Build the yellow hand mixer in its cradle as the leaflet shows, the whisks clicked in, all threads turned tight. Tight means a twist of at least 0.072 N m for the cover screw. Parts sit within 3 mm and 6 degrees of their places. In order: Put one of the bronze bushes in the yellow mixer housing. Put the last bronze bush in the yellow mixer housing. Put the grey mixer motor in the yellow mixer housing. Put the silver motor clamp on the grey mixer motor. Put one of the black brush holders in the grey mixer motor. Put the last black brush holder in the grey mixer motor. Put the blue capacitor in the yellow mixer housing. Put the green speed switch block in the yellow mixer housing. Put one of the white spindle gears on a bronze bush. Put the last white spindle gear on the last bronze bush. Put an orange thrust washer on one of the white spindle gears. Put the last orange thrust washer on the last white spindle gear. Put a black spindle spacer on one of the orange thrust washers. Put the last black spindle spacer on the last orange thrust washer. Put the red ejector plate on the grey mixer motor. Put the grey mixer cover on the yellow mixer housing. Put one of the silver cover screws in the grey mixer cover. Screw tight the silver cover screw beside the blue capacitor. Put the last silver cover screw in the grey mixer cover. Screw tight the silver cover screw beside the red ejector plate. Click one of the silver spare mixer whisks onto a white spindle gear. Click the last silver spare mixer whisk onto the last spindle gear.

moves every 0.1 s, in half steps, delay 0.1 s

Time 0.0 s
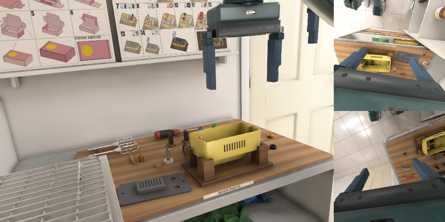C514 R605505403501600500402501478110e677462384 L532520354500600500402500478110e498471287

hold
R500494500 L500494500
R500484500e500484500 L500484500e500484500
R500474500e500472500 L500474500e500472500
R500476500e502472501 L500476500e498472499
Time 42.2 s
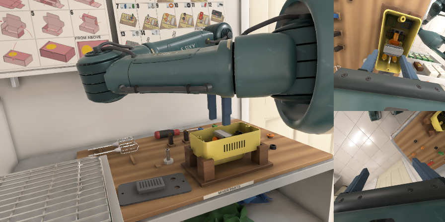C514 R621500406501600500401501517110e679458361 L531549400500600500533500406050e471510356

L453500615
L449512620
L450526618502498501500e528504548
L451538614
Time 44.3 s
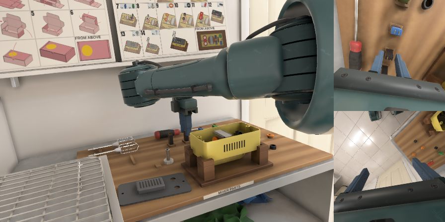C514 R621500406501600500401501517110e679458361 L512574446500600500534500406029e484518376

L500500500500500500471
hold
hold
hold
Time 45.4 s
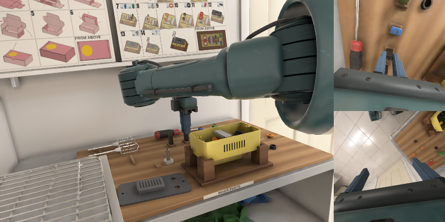C514 R621500406501600500401501517110e679458361 L512572446500600500534500406017e484518376

L502450496
L506432490
L515418478
L530412458
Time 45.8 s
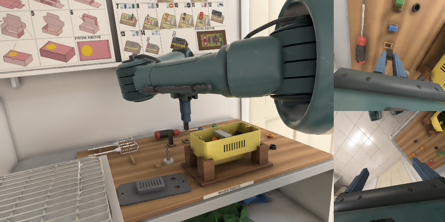C514 R621500406501600500401501517110e679458361 L513559444499600500535500406017e483514376

L543416438
L552432420
L560450410498502499500
L565472404e484488481
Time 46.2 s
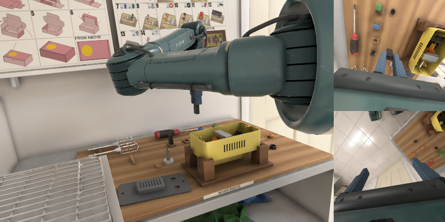C514 R621500406501600500401501517110e679458361 L523543430499600501535501406017e480510372

L569490401e487492479
L565516404e491500485
L556538415498500499500e492506488
L537554446
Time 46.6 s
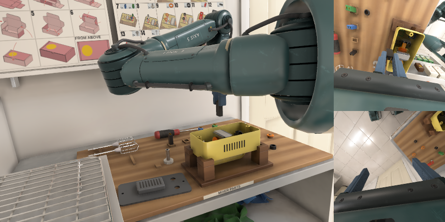C514 R621500406501600500401501517110e679458361 L536543409499600501534501406017e477509368

L520562473
L506556491
L501542498500502500500
L500524500
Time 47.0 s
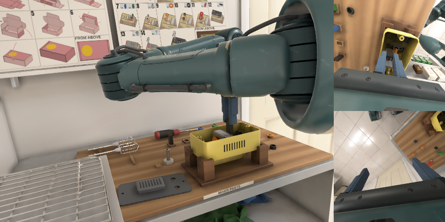C514 R621500406501600500401501517110e679458361 L540554404499600500534500406017e476511366

hold
hold
hold
L502508501
L502514501
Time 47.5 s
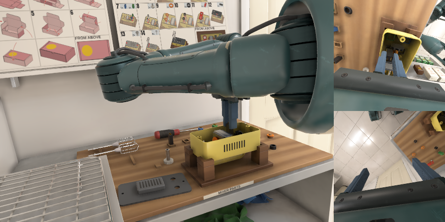C514 R621500406501600500401501517110e679458361 L540556404499600500533500406017e476512366

L500516500
L500514500
L500510500
hold
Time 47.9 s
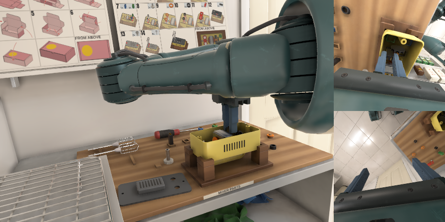C514 R621500406501600500401501517110e679458361 L540560404499600500533500406017e476513366

L500500500
hold
L500500500
L500506500
L500512500
hold
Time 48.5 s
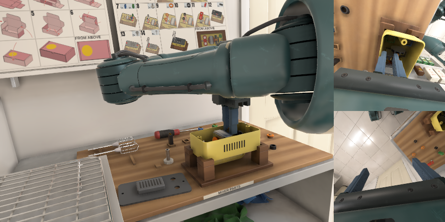C514 R621500406501600500401501517110e679458361 L540561404499600500533500406017e476513366

hold
hold
L500500500500500500510
L500500500500500500504
hold
